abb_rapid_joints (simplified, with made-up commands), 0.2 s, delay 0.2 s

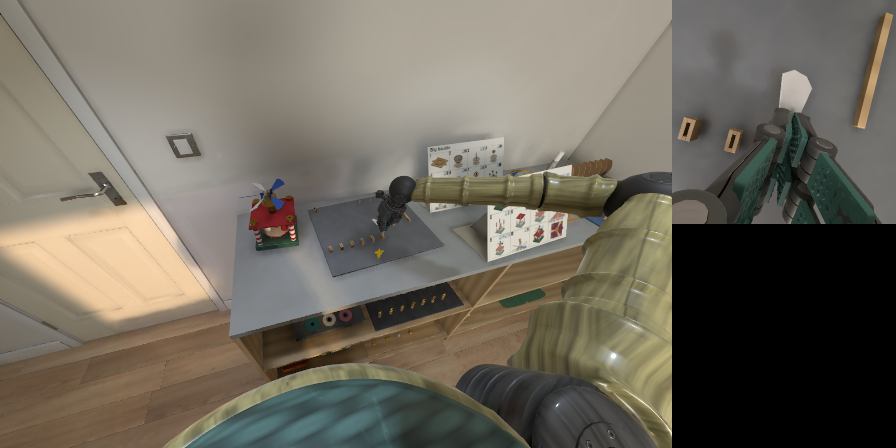R joints 113 74 53 117 73 60 -130, 687 -440 875, 34 -2 -94, -4 -100 1, 2. Torso joints 634. Base. Head -21 42. Camera 129 -31 1489, 69 -26 -68, -35 -94 0
MoveAbsJ [112.7,73.6,53.0,117.0,72.8,60.4,-130.0], v10, fine, tool0;
g_MoveTo 2.1;
Set_torso [634.5];
Set_base [0.0,0.0,0.0];
Set_head [-20.6,42.5];

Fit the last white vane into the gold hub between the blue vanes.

MoveAbsJ [117.7,72.1,54.8,117.9,76.7,66.5,-126.1], v300, fine, tool0;
g_MoveTo 0.0;
